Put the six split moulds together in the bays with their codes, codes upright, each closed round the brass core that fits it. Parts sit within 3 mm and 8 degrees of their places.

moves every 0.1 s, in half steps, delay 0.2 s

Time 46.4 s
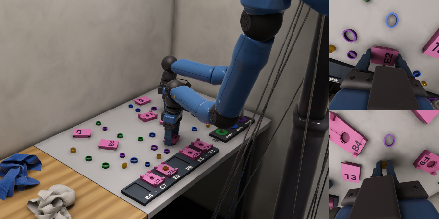C528 R520739704500600500505500600016e588670664 L524740642500600500539500592068e562670573

hold
R500490500 L500490500
R500478497 L500478497
R502464490 L499464493500506500500
R505452475 L499456486500514500500
R513454446500502500500 L496456467500530500500
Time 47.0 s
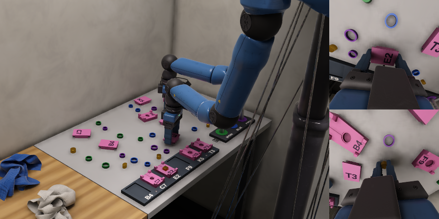C528 R520736704500600500505500600016e589671664 L524738642500600500539500592069e562670572

R520464417 L495462447500548500500
R525480394499504498500 L494478433500560500500
R527494382499506498500 L490492425500566500500
R528500376 L491500422500570500500
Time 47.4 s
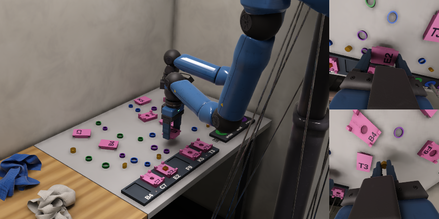C528 R523727690500600501506499600016e598673657 L523728633500600500563500577069e566672563

R526502378498504501500 L491500422498572501500
R528502379498504501500 L491500422498572501500
R528500379497504500500 L492500424500570500500
R528500379497504500500 L492500424500570500500
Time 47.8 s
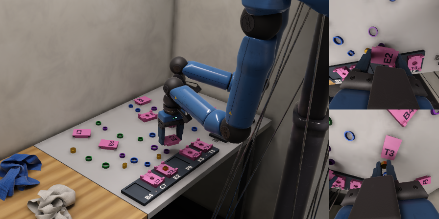C528 R529726664500600501510499600016e609674652 L521728616500600500594500535069e572674553

R526502378497506500500 L489500424498570501500
R526502380 L490500425498570501500
R524500384500504500500 L492500427498568501500
R523502396500504500500 L492500434498562501500
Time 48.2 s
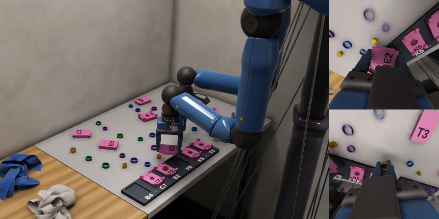C528 R536726637500600500513500599016e614674653 L519728599500600501598500482069e580674545

R519506412497504500500 L494500445500552500500
R513512437 L495502463500538500500
R507516461 L495506475498524501500
R503516482 L498508488498512501500
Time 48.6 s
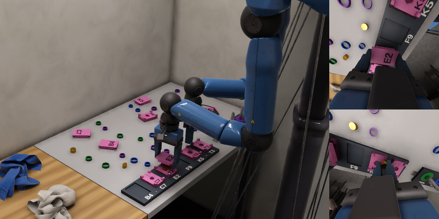C528 R541727617500600501516500599016e612674652 L518728585500600501582500443069e586673543

R501512494 L500510497
R499508498 L500508500
R500504500 L500504500
hold
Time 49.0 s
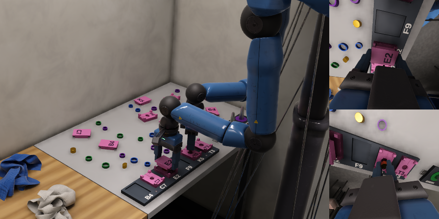C528 R541730613500600500516500599016e611674652 L517730583500600500577500436069e587673543

R500500500 L500500500
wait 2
R498506501
R498510501
R500512500
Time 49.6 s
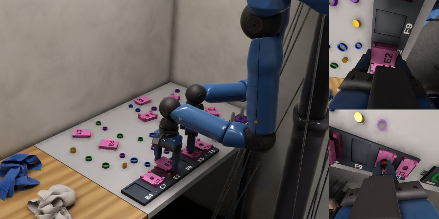C528 R541731613500600500516500599016e611674652 L517730583500600500577500437069e587673543

R500512500
R500510500
R500508500
R500510500
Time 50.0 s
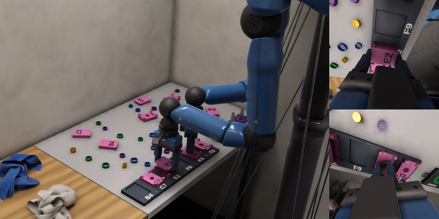C528 R541734613500600500516500599016e611674652 L517730583500600500577500437069e587673543

R500512500
L500500500
hold
hold
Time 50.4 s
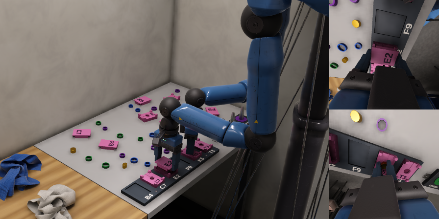C528 R541735613500600500516500599016e611674652 L518730583500600500577500437069e587673543

R500504500500500500510
R500502500500500500508
R500500500
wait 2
R500498500
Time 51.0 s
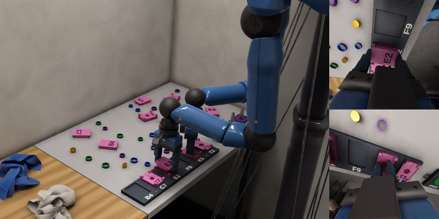C528 R541735613500600500516500599024e611674652 L517730583500600500577500437069e587673543

R500488500
R498476504
R491472520500504500500
R483474542501508502540
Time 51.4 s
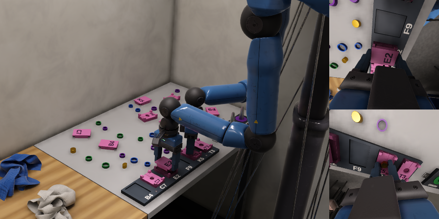C528 R541732613500600500516500599024e611674652 L517730583500600500577500437069e587673543

R472482570501512502540
R461492591501514502540
R454496605501518504540
R452498612501518504540
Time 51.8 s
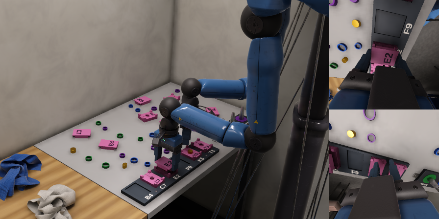C528 R535728627499600500524500597044e611674652 L517730583500600500577500437069e587673543

R450500616503518503526
R450500616503520503500
R450500616504520505500
R450500616504518505500
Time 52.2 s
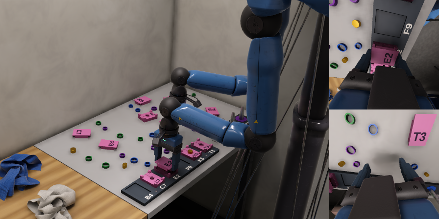C528 R524728652497600500538501593084e606674652 L517730583500600500577500437069e587673543

R450500616503518503500
R451500617504520502500
R450500619505520503500
R449498617504518505500
